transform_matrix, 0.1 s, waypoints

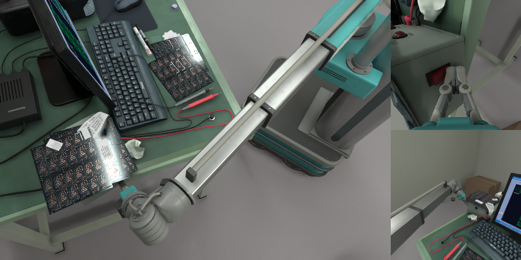R 348 952 796, 72 -28 -64, -60 23 -77, 0. Camera 100 1078 1610, 20 -41 -89, -84 -55 7
matrix: -0.366 -0.596 0.715 0.348 -0.931 0.231 -0.283 0.952 0.003 -0.769 -0.639 0.796; gripper: 0.000

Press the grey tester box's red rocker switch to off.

matrix: -0.370 -0.580 0.726 0.340 -0.929 0.232 -0.289 0.955 -0.001 -0.781 -0.624 0.797
